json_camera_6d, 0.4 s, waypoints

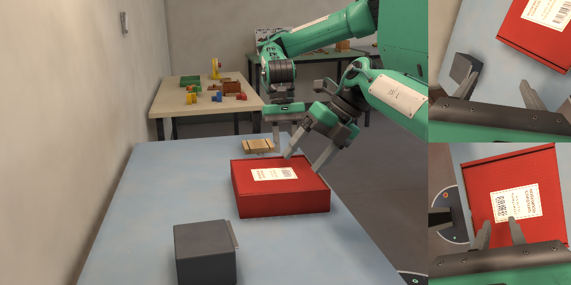R 197 15 1064, 8 100 -1, -100 8 -1, 34. L 192 38 836, -53 78 33, 81 35 47, 80. Base. Camera 492, -6 -94 -32
{"right": {"position": [0.197, 0.015, 1.064], "rotation": [0.010, -0.015, -1.000, -0.997, 0.078, -0.011], "gripper": 0.034}, "left": {"position": [0.192, 0.038, 0.836], "rotation": [-0.254, -0.517, 0.817, 0.806, 0.354, 0.475], "gripper": 0.080}, "base": [0.000, 0.000, 0.000]}

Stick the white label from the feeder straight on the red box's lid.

{"right": {"position": [0.195, -0.042, 1.138], "rotation": [0.010, -0.015, -1.000, -0.997, 0.076, -0.012], "gripper": 0.073}, "left": {"position": [0.191, 0.037, 0.836], "rotation": [-0.255, -0.516, 0.818, 0.805, 0.355, 0.475], "gripper": 0.080}, "base": [0.000, 0.000, 0.000]}
